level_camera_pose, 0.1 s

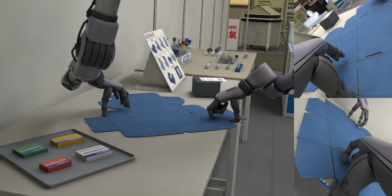R 284 423 1397, -16 99 1, -98 -16 14, 33, tips 22 9 111, 23 71 108, 5 44 73, -11 40 65, -27 37 58. L -104 400 1436, 13 99 11, -73 17 -66, 95, tips 16 8 124, 25 -101 126, 5 -102 125, -16 -102 122, -39 -99 104. Base. Camera 1242, 1 24 97, 100 -3 0
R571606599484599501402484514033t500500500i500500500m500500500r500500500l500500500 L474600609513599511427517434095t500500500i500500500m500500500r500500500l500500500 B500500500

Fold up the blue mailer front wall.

R573605598483598502403483515024t490512494i501505501m500500501r500500502l500500501 L474600609513598512426518435091t501496501i500499500
